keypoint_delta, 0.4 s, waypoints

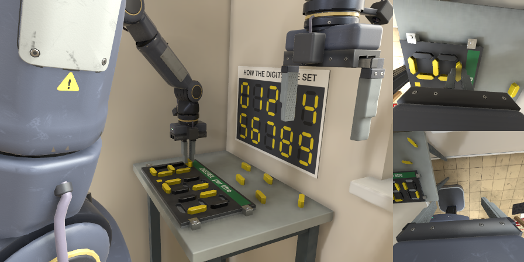R 170 82 383, 0 100 0, 44 0 -90, 110. L -26 321 883, 0 100 0, 91 0 42, 13. Base. Camera 360, 0 25 97, 100 0 0

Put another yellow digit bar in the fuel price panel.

R500500500500500500500500500 L500505500488499495511500506 B500500500
